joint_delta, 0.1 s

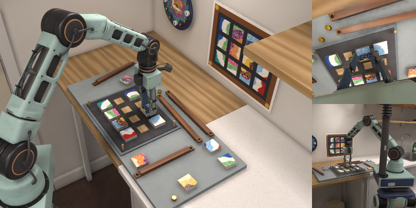R joints -51 42 -12 86 10 53 11, 443 383 66, 0 0 -100, 42 -91 0, 47. Torso joints 418. Base. Camera 324 -676 1000, 11 75 -65, 99 -14 0

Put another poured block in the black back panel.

R501504501498501499500494
